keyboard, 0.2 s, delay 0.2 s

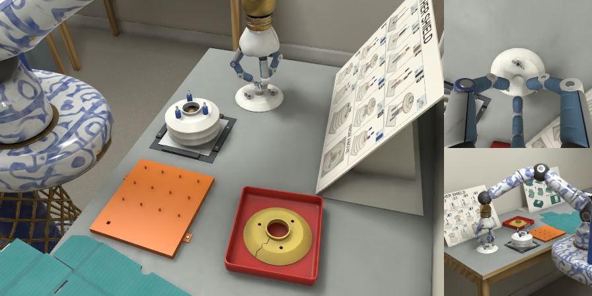R 58 569 821, 1 100 0, 94 -1 -35, 31, tips 0 -24 132, 20 12 133, -21 11 132. Base. Camera 614, -4 69 72, 100 6 0

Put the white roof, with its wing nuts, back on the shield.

> f10 x1
